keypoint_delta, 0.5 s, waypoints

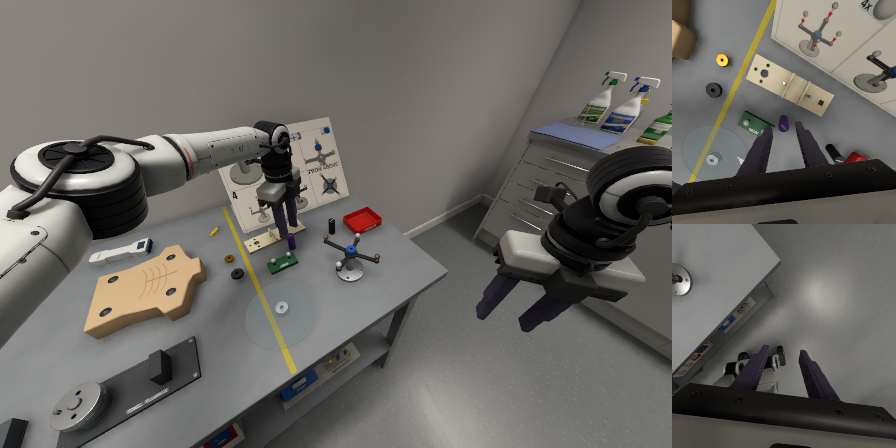R 289 372 185, 0 100 0, 95 0 -32, 56. L -135 432 473, 0 100 0, 33 0 94, 42. Base. Head 0 41. Camera 512, 0 66 75, 100 0 0

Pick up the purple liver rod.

R500500500 L500525500490500468512500532 B500500500 E499501
